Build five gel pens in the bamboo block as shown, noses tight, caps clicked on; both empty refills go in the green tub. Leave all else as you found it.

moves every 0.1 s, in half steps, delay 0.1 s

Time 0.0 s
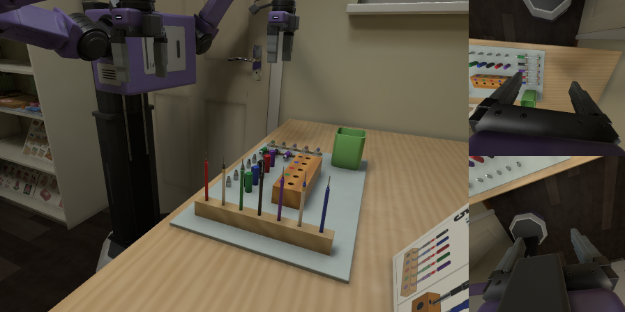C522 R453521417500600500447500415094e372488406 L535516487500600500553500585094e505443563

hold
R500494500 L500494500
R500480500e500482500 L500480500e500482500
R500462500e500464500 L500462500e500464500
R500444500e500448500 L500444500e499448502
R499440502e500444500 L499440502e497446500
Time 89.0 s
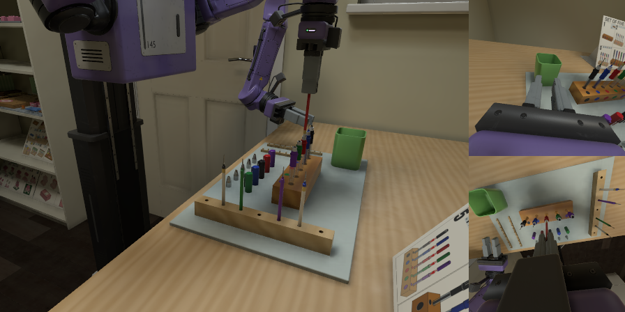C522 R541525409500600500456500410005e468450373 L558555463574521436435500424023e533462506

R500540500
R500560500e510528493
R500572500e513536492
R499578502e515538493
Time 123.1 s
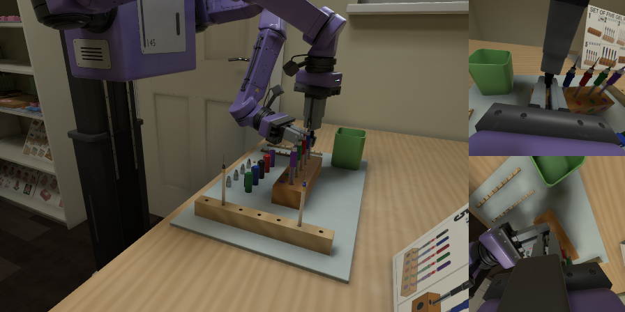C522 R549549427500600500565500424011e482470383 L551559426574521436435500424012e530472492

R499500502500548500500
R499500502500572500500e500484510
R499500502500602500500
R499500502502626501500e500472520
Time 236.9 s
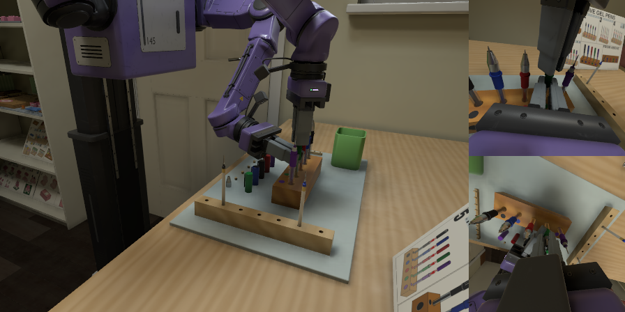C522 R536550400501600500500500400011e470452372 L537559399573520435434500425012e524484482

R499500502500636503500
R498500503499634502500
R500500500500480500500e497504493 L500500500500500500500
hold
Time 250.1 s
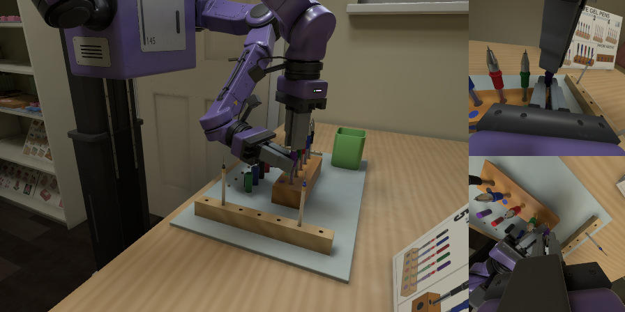C522 R532549391500600500530500405012e466445374 L533559391573520435433500425012e522490480

R499502502500634500500e515474555
R499502502499634502500
R499502502502636501500
R499502502500636500500
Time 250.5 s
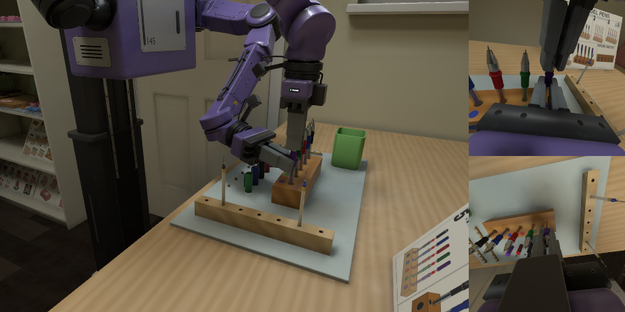C522 R532549391500600500450500414012e468439383 L533559391573520435433500425012e522490480

R499502502500636500500e514486556
R499502502499634502500
R500502503499634502500
R499502502500632500500
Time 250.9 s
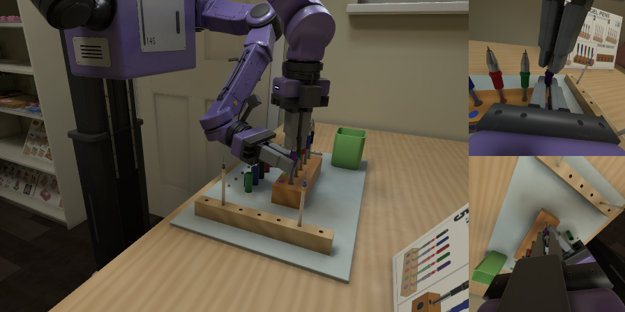C522 R532549391500600500402500480012e471437394 L533559391573520435433500425012e522490480

R500502503500614500500
R499502502500590500510
R499502502499554502508
hold
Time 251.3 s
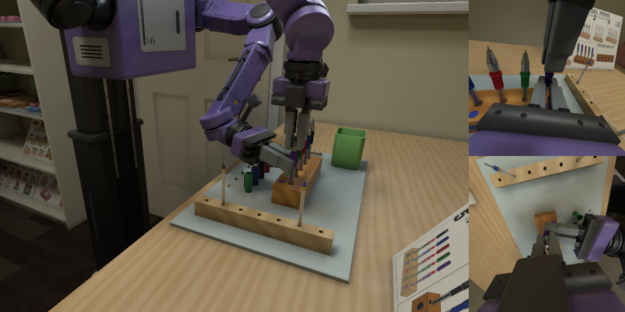C522 R532549392500600500413500550022e473436403 L533559391573520435433500425012e522490480

R502500501500506500500
R500498500500494500500
R500500500500458500500e496498475
R499500502500412500500
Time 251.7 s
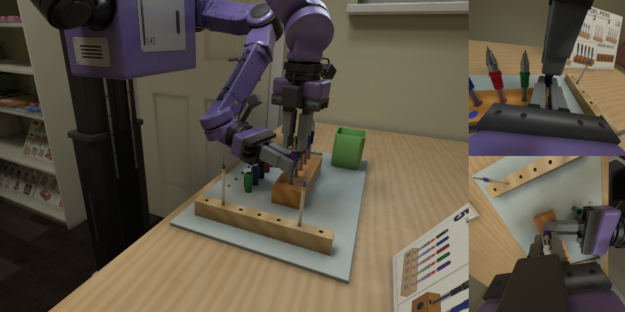C522 R532549391500600500419500559020e473436405 L533559390573520435433500425012e522490480

R499500502500378500500
R500500500500366500500 L500500500
R500500500500364500500
R500500500502364501500e485514435
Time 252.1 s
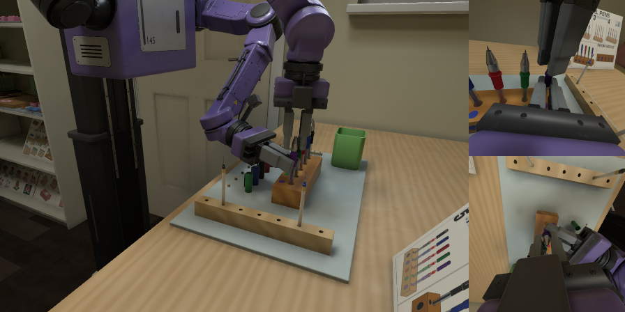C522 R532549392500600500400500500020e472436397 L533559390573520435433500425012e522490480

R500498500502364501500
R500500500502366501500
R500500500501366498500
R500500500501364498500e485526438
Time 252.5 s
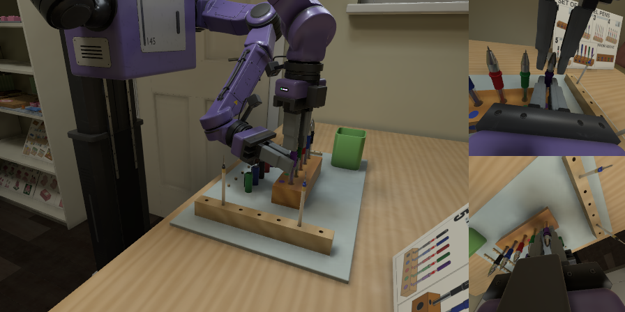C522 R532549392499600500433500426020e469439386 L533559391573520435433500425012e522490480

R500500500500364500500
R500498500500364500500
R500500500500366500500e487536446
R500500500500366500500
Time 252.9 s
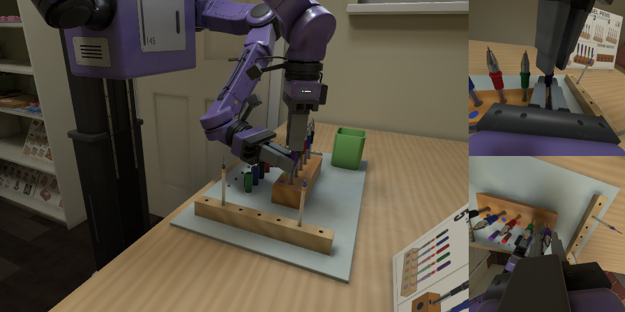C522 R532549392500600500510500400020e467444376 L533559391573520435433500425012e522490480

R500500500500366500500
R500500500500364500500
R500500500500364500500e487542459
R500500500500364500500
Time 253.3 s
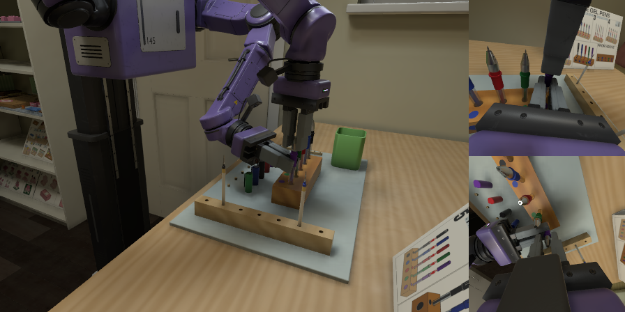C522 R532549392500600500580500440020e465450368 L533559391573520435433500425012e522490480

R500500500500364500500
R500500500500364500500e489540470
R500500500500364500500
R500500500500366500500
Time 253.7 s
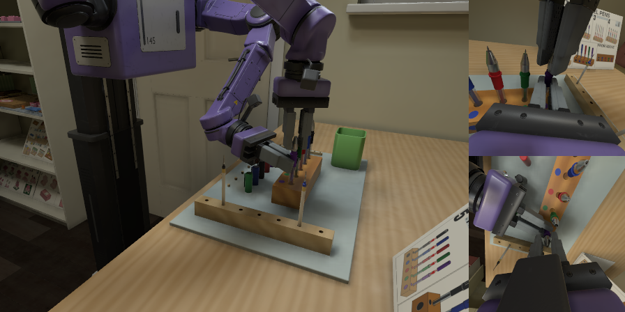C522 R532549392500600500598500520020e463457362 L533559391573520435433500425012e522490480

R500500500500364500500e491538479
R500498500502368501500
R499500502502386501500
R500500500500410500500
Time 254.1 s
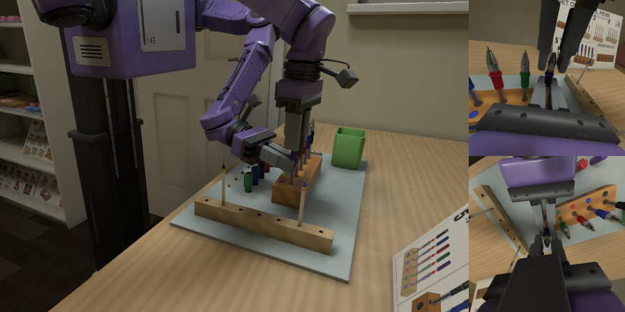C522 R532549392500600500552500586020e461464358 L533559391573520435433500425012e522490480

R499500502501446498500
R500500500500474500500
R500498500
R500500500500500500500
